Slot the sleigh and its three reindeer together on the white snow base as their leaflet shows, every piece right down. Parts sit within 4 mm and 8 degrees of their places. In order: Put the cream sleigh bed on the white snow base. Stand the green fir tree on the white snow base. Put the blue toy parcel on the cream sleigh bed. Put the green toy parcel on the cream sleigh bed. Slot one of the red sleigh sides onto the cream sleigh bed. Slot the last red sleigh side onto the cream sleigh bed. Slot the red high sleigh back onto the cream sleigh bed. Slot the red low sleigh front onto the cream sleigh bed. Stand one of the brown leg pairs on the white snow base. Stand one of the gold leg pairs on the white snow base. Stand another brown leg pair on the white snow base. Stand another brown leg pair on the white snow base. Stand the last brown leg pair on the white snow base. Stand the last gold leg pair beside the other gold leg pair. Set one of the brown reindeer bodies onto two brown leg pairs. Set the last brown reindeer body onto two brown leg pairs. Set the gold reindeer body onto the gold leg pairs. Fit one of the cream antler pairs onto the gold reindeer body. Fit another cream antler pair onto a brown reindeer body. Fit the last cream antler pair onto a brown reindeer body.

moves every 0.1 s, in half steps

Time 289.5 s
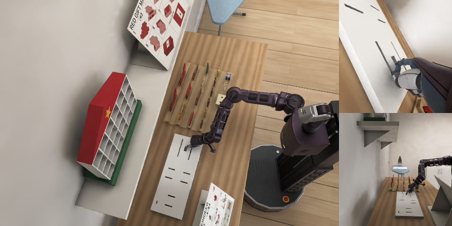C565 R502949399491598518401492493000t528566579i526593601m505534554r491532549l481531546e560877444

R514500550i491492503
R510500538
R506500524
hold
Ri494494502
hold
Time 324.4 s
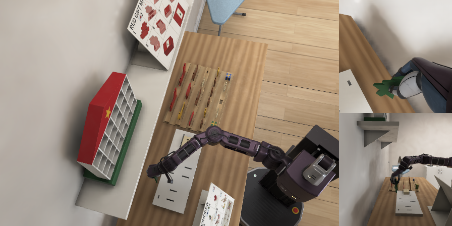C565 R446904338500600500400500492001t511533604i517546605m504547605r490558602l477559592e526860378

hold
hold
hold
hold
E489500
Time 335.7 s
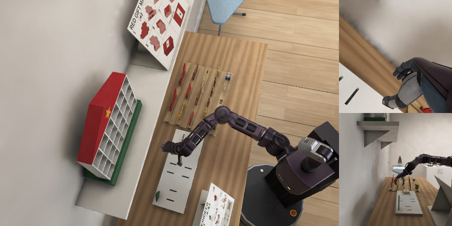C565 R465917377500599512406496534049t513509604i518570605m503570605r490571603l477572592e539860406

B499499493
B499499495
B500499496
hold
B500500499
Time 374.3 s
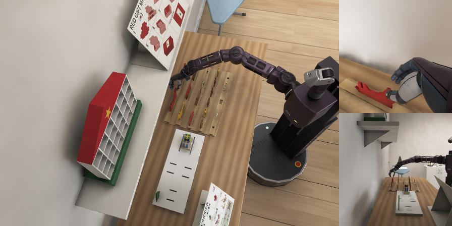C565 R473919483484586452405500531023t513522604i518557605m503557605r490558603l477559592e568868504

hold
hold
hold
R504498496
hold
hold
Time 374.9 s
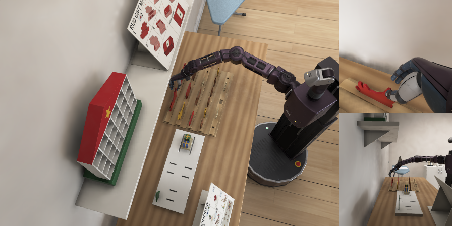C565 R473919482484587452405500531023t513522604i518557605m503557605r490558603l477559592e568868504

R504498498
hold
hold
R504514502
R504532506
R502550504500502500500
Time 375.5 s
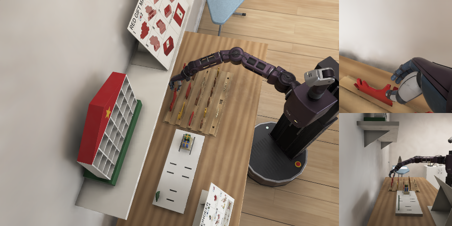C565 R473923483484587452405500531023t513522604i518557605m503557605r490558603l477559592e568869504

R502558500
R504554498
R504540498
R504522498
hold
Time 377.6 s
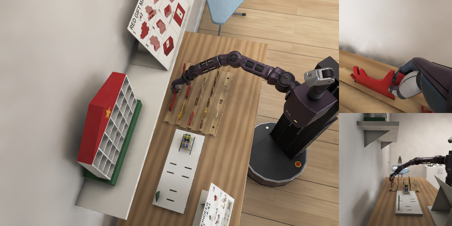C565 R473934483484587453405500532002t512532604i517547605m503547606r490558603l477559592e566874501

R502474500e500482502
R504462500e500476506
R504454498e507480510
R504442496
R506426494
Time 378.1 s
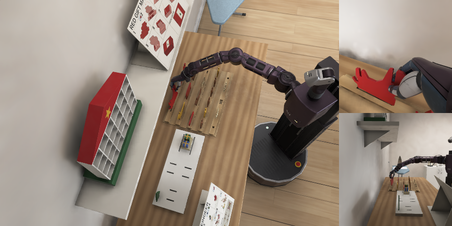C565 R473923483484587453405500532002t512533604i517548605m504546605r490558603l477559592e567869503

R511414479
R520410461500498500500
R528422436
R535438420
R538456407
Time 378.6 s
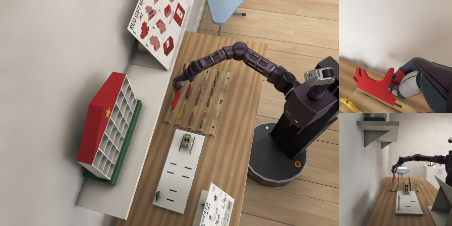C565 R479904469484587453405500531002t512533604i517548605m504546605r490558603l477559592e571863508

R540468403e500482496
R540480401
R542482399500498500500
R542486399
R542486399
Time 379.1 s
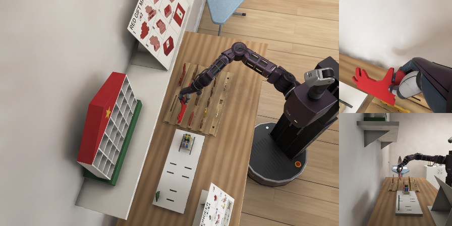C565 R489899444484587453405499531002t512533604i517548605m504546605r490558603l477559592e569860505

R542488399
R542488399498498500500e475476459
R542492399
R542498401500496498500
R542514403
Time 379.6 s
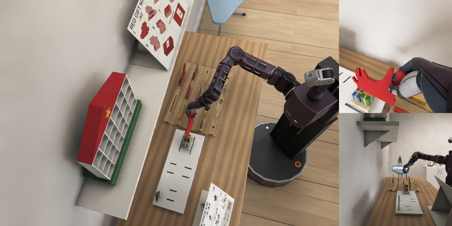C565 R499898419486587452404500529002t512533604i517548605m504546605r490558603l477559592e562854494

R538534407500498500500
R530560430e475510447
R521582453e479522459
R513588477e484532471
R506582494e489538483
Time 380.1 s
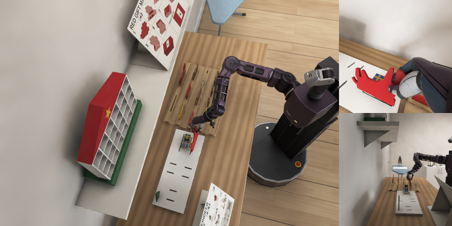C565 R504916406486587452404500529002t512533604i517549605m504546605r490558603l477559592e556858481

R504570500e494536492
R504554500e496528494
R502528500e498512496
hold
hold
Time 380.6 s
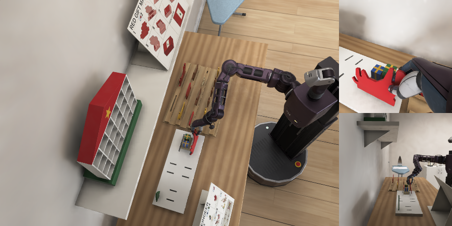C565 R504925406486587452404500529002t512533604i517549605m504546605r490558603l477559592e555863479

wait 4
R502496500
hold
R502498500
hold
hold
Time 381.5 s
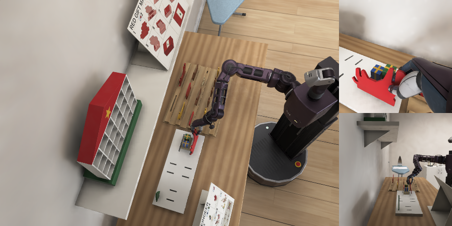C565 R504925406486587452404500529002t512533604i517549605m504546605r490558603l477559592e555863479

R502482500500500502500
R502468500499498508500
R502472500497494518500
R502490500496492526500
R502514500496492524500
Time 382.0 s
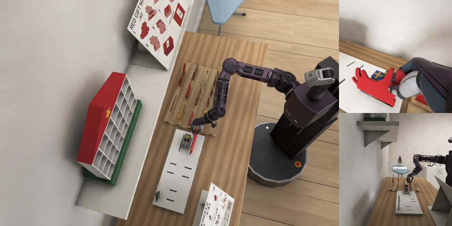C565 R503921406478584450404490526002t512533604i517549606m504546605r490558603l477559592e556864482

R502530498495494516500
R502524498
hold
hold
hold
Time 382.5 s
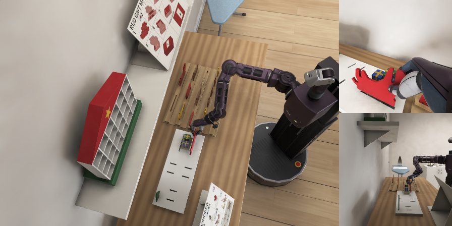C565 R503925406473581448404484524002t512533604i517549606m504546605r490558603l477559592e556868483

R498508504498502502500
R496518506494502502500
R494524506494500502500
R496520506494500502500
R500512504
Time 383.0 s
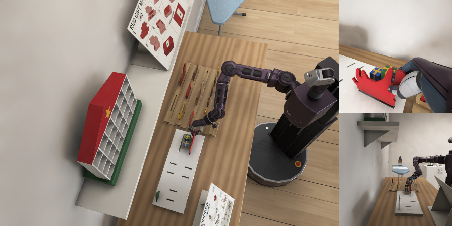C565 R502929407472579445405483525002t512533604i517549606m504546605r490558603l477559592e556871483

Re500500500
hold
hold
hold
hold
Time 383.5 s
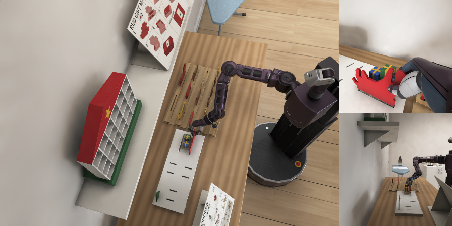C565 R502930407472578445405483525002t512533604i517549606m504546605r490558603l477559592e556871483

R502500500500502502500
R500502500
R502502498
R502504498
R504506498
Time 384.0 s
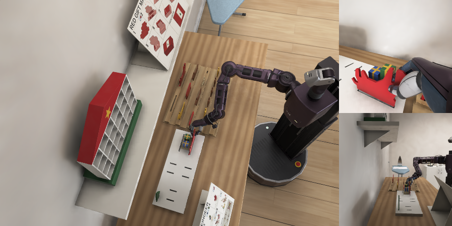C565 R502930407470578445405482526002t512533604i517549606m504546605r490558603l477559592e556872483

R502506500
R502506500
R502508498502500500500
R502508496504500500500
R502508496504500500500
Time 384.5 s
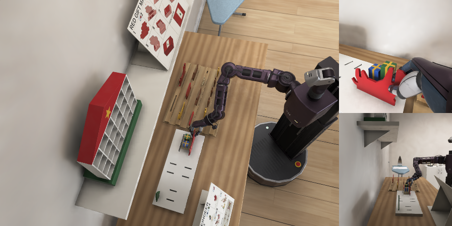C565 R502933407471579446405482526002t512533604i517549606m504546605r490558603l477559592e555873482

R502508496504500500500
R502506498504500500500
hold
R502498500500500500500
hold
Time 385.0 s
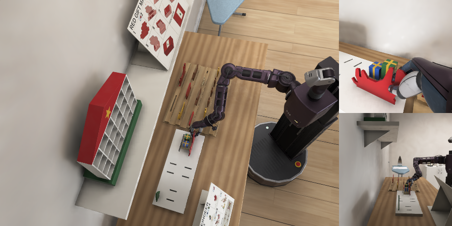C565 R502934407471580448405482525001t513533604i517549606m504546605r490558603l477559592e555873481

hold
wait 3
Rt497494500i500506500m500507500
Rt496486499i500508500m500508499
Rt497482499i499508500m501508499
Rt498489500i500506500m500509500
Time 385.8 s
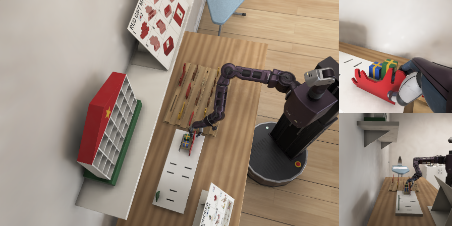C565 R502934407471580448405482525023t509520603i517556605m504554604r490558603l477559592e555873481

Rt500500501m500504501
Rt500506501m500501501
Ri501501501
Rt500504500i501499501m500499500
Ri501497501
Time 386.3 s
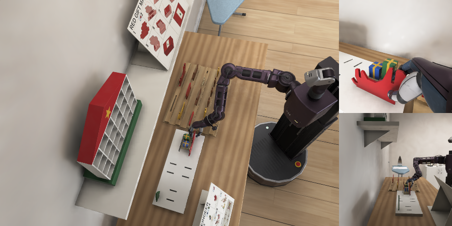C565 R502934407471580448405482525020t509524604i518557606m504557605r490558603l477559592e555873481

Ri500496500
Ri500498500
Ri499501499
Rt500499500
R502492500t503497501i500503500
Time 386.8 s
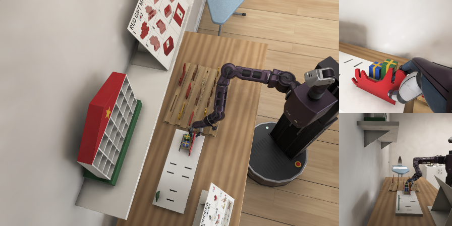C565 R502934407471580448405482525019t509524604i517555605m504557605r490558603l477559592e555873481

R502478500
R502456500i500502500
R502436498
R501424516502500498500
R497424548508500496500e523454553
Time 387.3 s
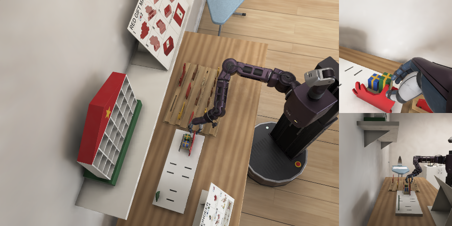C565 R501920409472581448405483525023t512522605i517557605m504557605r490558603l477559592e556868485

R491440587512502493500e534460570
R489464613516504493500e543480579
R488486629517504491500e551494583
R486498631517504489500
R486504633517504489500
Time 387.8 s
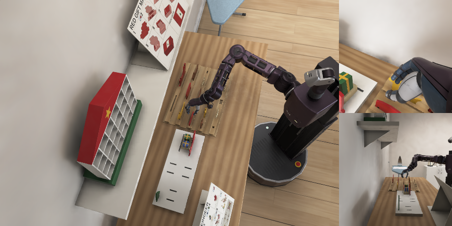C565 R498915440477589461404487526023t512522605i517557605m504557605r490558603l477559592e567863503

R486504633517504489500
R486504629517504489500
R486502629517504491500
R486504629519502491500
R486504631519502489500
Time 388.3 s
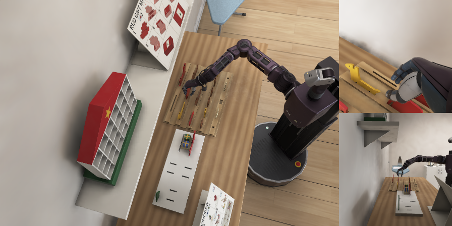C565 R494916474485596475404492527023t512522605i517557605m504557605r490558603l477559592e579868516

R486504631519504489500
R486504631517504489500
R486504629517504489500
R484504631519504489500
R486506625519504491500
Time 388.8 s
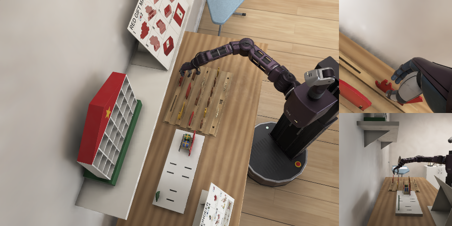C565 R491918509494599490404498529023t512522605i517557605m504557605r490558603l477559592e583869519

R485504619517504491500
R489502605515504491500
R491500581512502493500
R495500550510502495500
R497500520
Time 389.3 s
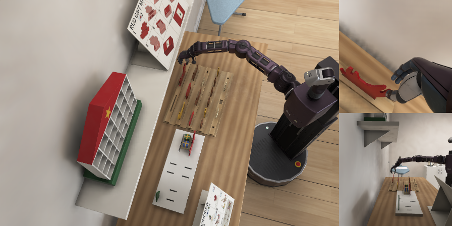C565 R489919530501600499405501531023t512522605i517557605m504557605r490558603l477559592e577868514

hold
hold
hold
hold
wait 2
R504500496
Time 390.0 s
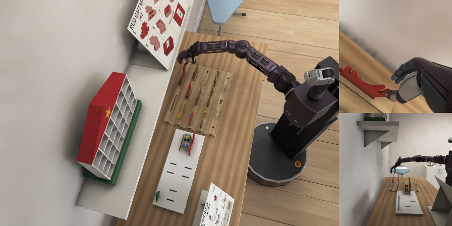C565 R488919531500600500405500532023t512522605i517557605m504557605r490558603l477559592e577868514

hold
hold
R502498496
hold
R504506498
R506524498
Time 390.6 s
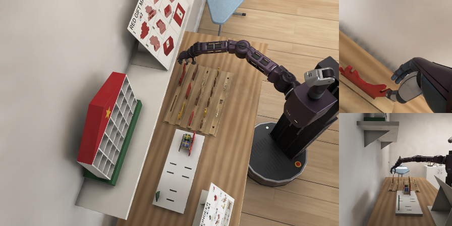C565 R489920530501600500405500532023t512522605i517557605m504557605r490558603l477559592e577868514

R508542498
R506554498
R504552498
R502544498
R502528498
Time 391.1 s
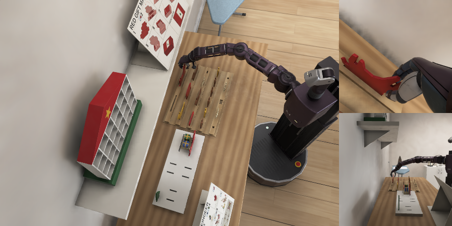C565 R489932530501600500405501532023t512522605i517557605m504557605r490558603l477559592e575870513

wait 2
R504498498
hold
Rt501508500i500494500m499494500
Rt501511499i501492500m499491500
Rt501510500i501492500m500490500
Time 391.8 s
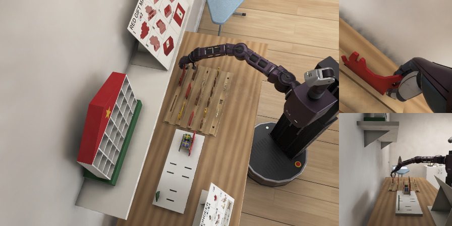C565 R489933530501600500405500532012t513528605i518553606m503552606r490558603l477559592e575871512

Ri500493500
hold
Rt500503499m500496499
Rt500505498i500496499m500495498
Rt500507497i500495498m500494497
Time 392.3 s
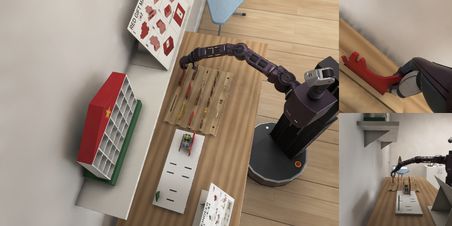C565 R489933530500600500405500532003t513531605i518547606m503546606r490558603l477559592e575871512

Rt500508497i499494498m500494497
Rt500510496i499494498m500494497
Rt500513495i499495498m501495497
hold
hold
R502486498
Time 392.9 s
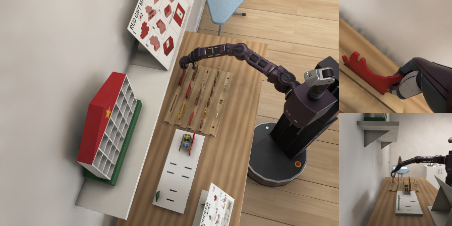C565 R489933530501600500405500532001t513532604i517546605m504546605r490558603l477559592e575871512

R502474498
R504464498
R504456496
R503444488
R500432476
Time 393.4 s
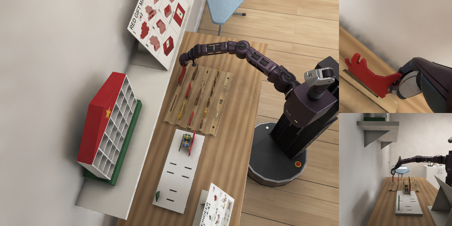C565 R489922529500600500405500532001t513532604i517546605m504546605r490558603l477559592e577869514

R499430450
R499436426500498500500
R498452408
R498466400
R495476394e481484479
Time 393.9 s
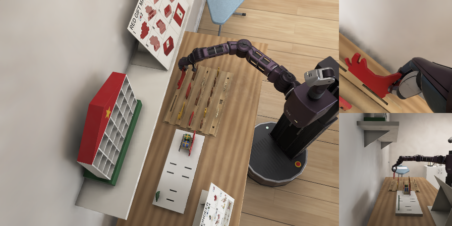C565 R488910509500600500405500531001t513532604i517546605m504545605r490558603l477559592e578866515

R495484392e474480476
R495488390
R497490390
R497490394
R497490394
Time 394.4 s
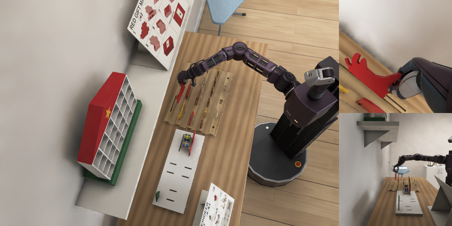C565 R487907482500600500405500531001t513532604i517546605m504545605r490558603l477559592e570862507

R497490394500498498500
R495488392e462480444
R495490390498498500500e464476440
R497490390
R497488392
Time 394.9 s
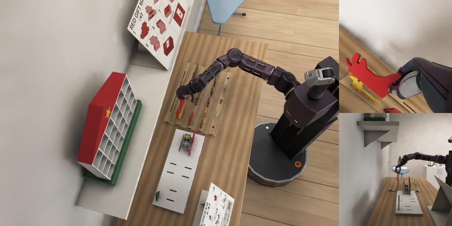C565 R485905454501600500405501530001t513532604i517546605m504545605r490558603l477559592e561857493

R497488394
R497490394500498500500
R497494394
R497500394e479494413
R497512394e482498407
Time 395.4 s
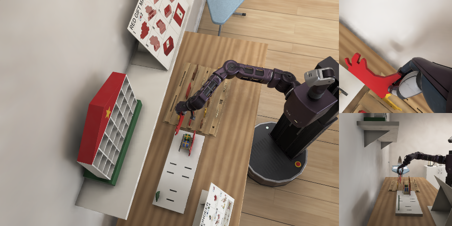C565 R483904427501600500404501529001t513532604i517546605m504545605r490558603l477559592e554855472

R498530402
R499552418
R499568446
R500574470
R503564490
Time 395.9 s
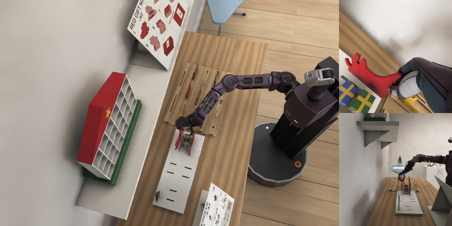C565 R483919412501600500404501529001t513532604i517546605m504545605r490558603l477559592e551862455

R504548498
R504526500
hold
hold
hold
hold
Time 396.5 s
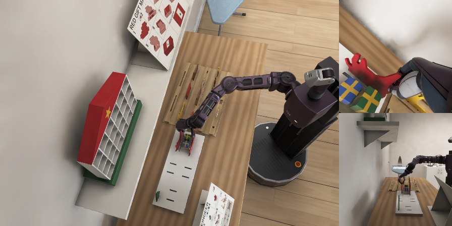C565 R483924412501600500404501529001t513532604i517546605m504545605r490558603l477559592e551866454

hold
R502496502
hold
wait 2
R508508503494494506500
R514518505487490513500
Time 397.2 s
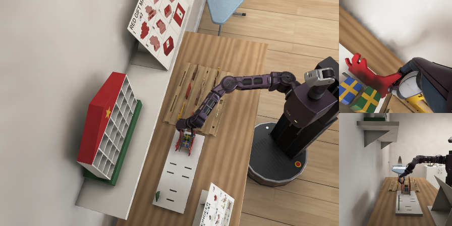C565 R483925412499600499404500528001t513532604i517546605m504545605r490558603l477559592e551866456

R516524507485490515500
R514520505485492513500e503506542
R510514501490494507500e504500526
hold
hold
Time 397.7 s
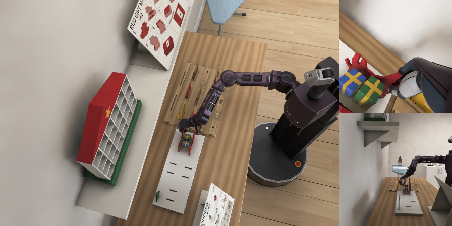C565 R485929413491599489403494522001t513532604i517546605m504545605r490558603l477559592e551867465

hold
hold
R502498500500500502500
hold
R504500500500500502500
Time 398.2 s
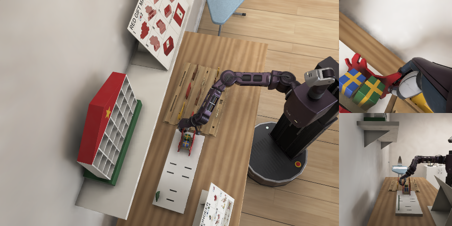C565 R485929413491599489403494522001t513532604i517546605m504545605r490558603l477559592e551867465

hold
R502502500
R502504500
R502506498
R502506498
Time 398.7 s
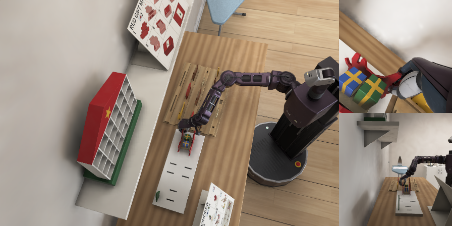C565 R485931413491599489403493522001t513532604i517546605m504545605r490558603l477559592e551868465

R502506498502500500500
R502506496504500500500
R502506496506500500500
R502506496
R504504496504500500500
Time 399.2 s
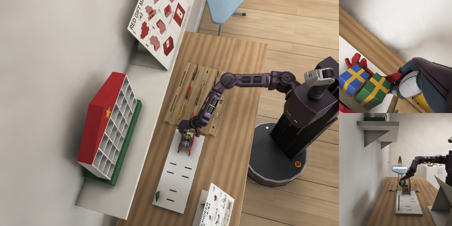C565 R485933412491599492403493522001t513532604i517546605m504545605r490558603l477559592e551869462

hold
R502498500
hold
hold
Rt498494500i500506500m500507500
Rt497486499i499508500m501508499
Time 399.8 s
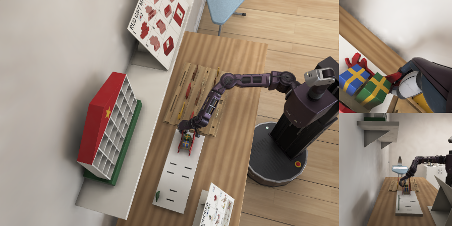C565 R485933412491599493403493522003t513532604i517548605m504547605r490558603l477559592e551869461

Rt497482498i499508500m501508499
Rt498489500i500509500m500510500
Rt499500501i501504500m499505501
Rt500505501i501501500m499502501
hold
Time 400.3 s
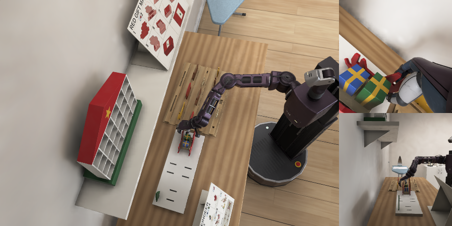C565 R485933412491599493403493522026t509519604i517558605m504558605r490558603l477559592e551869462

hold
hold
R502486500t503500501
R502470500
R504450500
